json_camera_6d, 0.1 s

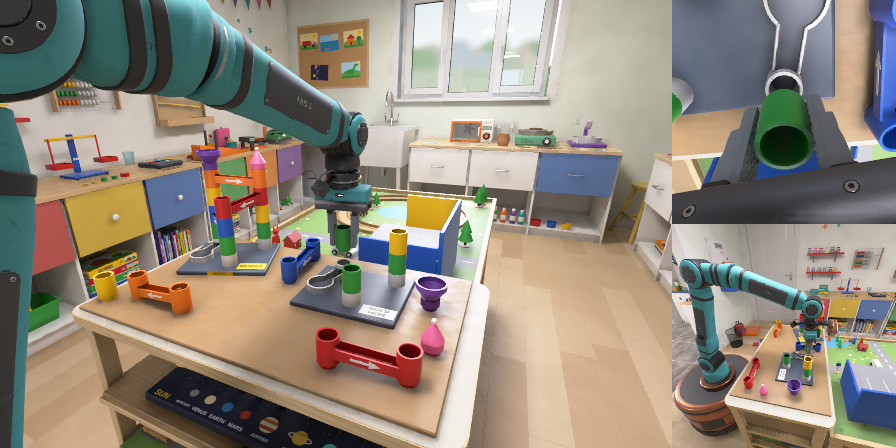R 17 35 779, 2 94 33, -95 -9 30, 35. Camera 1151, -2 -94 -33
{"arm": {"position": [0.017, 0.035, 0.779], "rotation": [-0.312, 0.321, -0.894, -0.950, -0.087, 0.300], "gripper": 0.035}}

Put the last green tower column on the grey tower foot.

{"arm": {"position": [0.016, 0.043, 0.780], "rotation": [-0.312, 0.321, -0.894, -0.950, -0.087, 0.301], "gripper": 0.025}}
